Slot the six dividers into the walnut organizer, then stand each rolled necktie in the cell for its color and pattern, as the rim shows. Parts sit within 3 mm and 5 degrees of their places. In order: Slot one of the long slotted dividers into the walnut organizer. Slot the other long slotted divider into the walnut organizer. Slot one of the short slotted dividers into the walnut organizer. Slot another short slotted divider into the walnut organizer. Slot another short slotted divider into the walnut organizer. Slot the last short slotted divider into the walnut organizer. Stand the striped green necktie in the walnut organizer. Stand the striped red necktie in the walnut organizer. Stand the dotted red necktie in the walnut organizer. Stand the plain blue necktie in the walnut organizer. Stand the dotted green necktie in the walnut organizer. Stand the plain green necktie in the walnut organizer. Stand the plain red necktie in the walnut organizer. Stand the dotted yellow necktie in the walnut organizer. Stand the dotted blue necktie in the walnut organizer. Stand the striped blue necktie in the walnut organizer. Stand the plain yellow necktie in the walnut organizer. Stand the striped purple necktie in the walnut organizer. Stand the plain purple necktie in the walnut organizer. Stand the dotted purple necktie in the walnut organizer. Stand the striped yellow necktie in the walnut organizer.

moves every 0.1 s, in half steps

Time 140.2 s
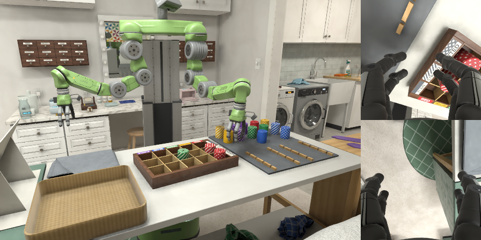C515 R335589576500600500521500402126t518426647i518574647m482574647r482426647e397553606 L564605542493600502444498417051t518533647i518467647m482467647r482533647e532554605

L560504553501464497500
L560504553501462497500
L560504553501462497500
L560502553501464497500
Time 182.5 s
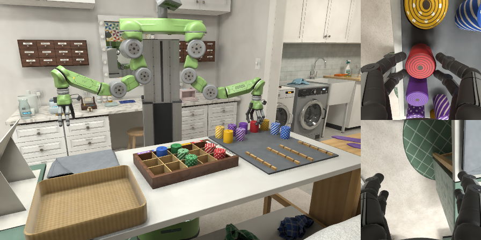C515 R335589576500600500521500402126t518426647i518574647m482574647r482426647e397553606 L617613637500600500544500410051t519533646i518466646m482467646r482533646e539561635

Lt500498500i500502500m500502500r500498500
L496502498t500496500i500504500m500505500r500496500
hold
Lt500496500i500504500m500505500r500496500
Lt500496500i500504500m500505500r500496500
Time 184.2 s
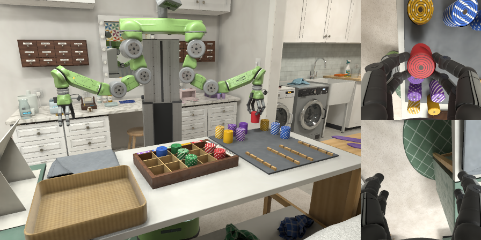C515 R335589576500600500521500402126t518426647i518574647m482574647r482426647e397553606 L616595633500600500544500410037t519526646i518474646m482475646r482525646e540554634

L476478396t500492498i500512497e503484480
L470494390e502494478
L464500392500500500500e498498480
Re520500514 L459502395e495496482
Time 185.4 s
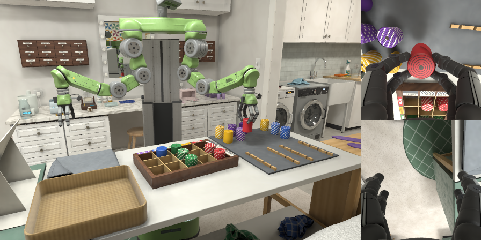C515 R335589576500600500521500402126t518426647i518574647m482574647r482426647e397553606 L584592573501600501544500410036t519526646i518474646m482476646r482525646e530552622

L408504439
L402504445
L399502451
L397502460
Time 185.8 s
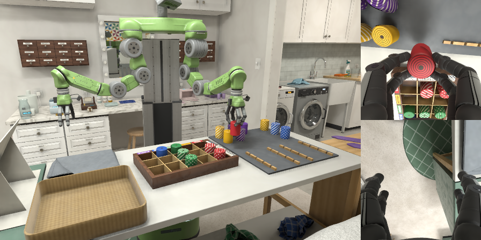C515 R335589576500600500521500402126t518426647i518574647m482574647r482426647e397553606 L564592562501600501544500410036t519526646i518474646m482476646r482525646e525554621

L396502467
L394504471
L390504477
L392504483
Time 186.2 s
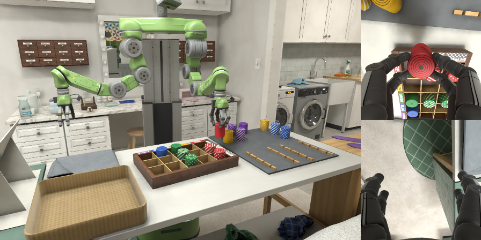C515 R335589576500600500521500402126t518426647i518574647m482574647r482426647e397553606 L542592556501600500544500410036t519526646i518474646m482476646r482525646e520555622

L396510487
L407516490
L435522495
L466524496
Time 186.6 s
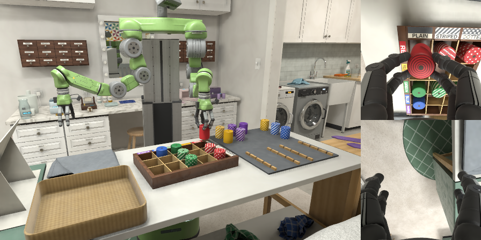C515 R335589576500600500521500402126t518426647i518574647m482574647r482426647e397553606 L524594555501600500544500410036t519526646i518474646m482476646r482525646e517558623

R498506497 L486518496t500493498i500509498m500509498r500490497
Lt500495499i500507499m500507499r500492498
Lm500507498
Li500507498
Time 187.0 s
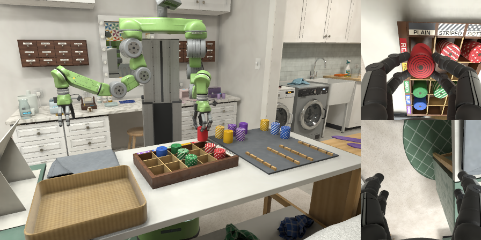C515 R335589576500600500521500402126t518426647i518574647m482574647r482426647e397553606 L521596555500600500544500410037t519526646i518473646m482475647r482525646e516560624

Lr500493498
hold
L498504497
L500506496
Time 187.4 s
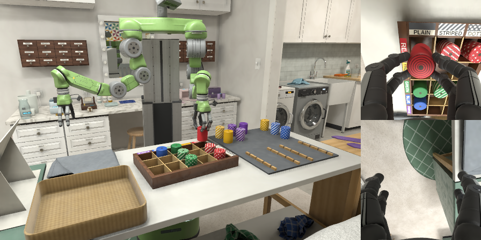C515 R335589576500600500521500402126t518426647i518574647m482574647r482426647e397553606 L521596555500600500544500410037t519526646i518474646m482475646r482525646e516560624

hold
hold
hold
L497528495
L497556495e501524530
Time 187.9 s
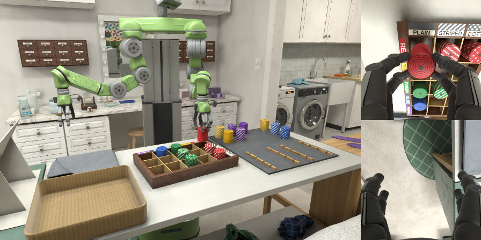C515 R335589576500600500521500402126t518426647i518574647m482574647r482426647e397553606 L521597555500600500544500410037t519526646i518474646m482475646r482525646e516561624

L500574496
L498576497t500493498i500509498m500509498r500491497
L498560497t500492498i500511497m500511497r500489497
L498538497i500512497m500512497r500488497
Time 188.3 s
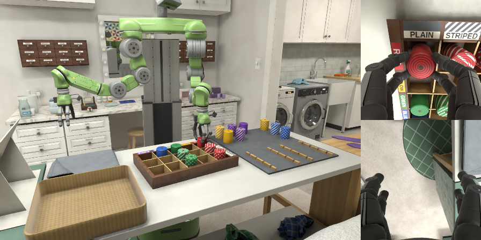C515 R335589576500600500521500402126t518426647i518574647m482574647r482426647e397553606 L521611554500600501544501410037t519526646i518474646m482475646r482525646e516567626

L499518498
Lt500495498i500507498m500508498r500493498
L499506498
hold
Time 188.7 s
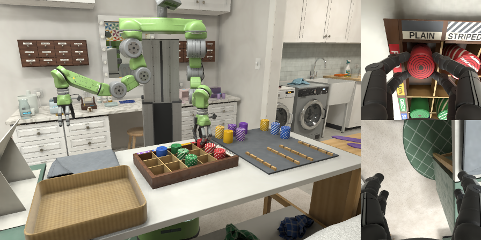C515 R335589576500600500521500402126t518426647i518574647m482574647r482426647e397553606 L521614554500600500544500410037t519526646i518474646m482475646r482525646e516568626

Lt500496499i500505499m500505499r500494499
Lt500499500i500502500m500502500r500498500
Lt500501500i500499500m500499500r500501500
Lt500501500i500499500m500499500r500501500
Lt500502500i500498500m500498500r500502500
Lt500502500i500498500m500498500r500502500
Lt500505500i500495500m500493500r500506500
Lt500505500i500495500m500493500r500507500
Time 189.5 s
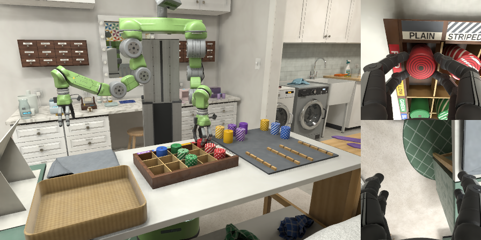C515 R335589576500600500521500402126t518426647i518574647m482574647r482426647e397553606 L521615555500600500544500410044t519530646i518470646m482471646r482529646e516568626

Li500497500m500495500r500505500
hold
L498498497
L500478496
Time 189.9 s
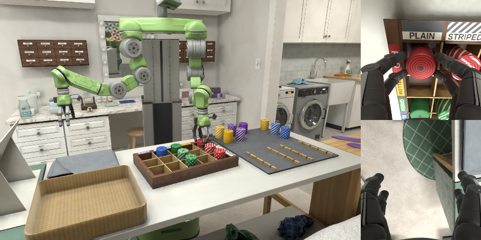C515 R335589576500600500521500402126t518426647i518574647m482574647r482426647e397553606 L521614554500600500544500410051t519533646i518467646m482467646r482533646e516568626

L509458495
L542456492
L578470492
L601486500
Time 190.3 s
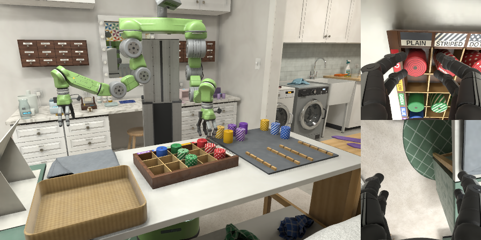C515 R335589576500600500521500402126t518426647i518574647m482574647r482426647e397553606 L530606554500600500544500410051t519534646i518467646m482467646r482533646e518564624

L608498512
L606502525
L603504536
L598502543
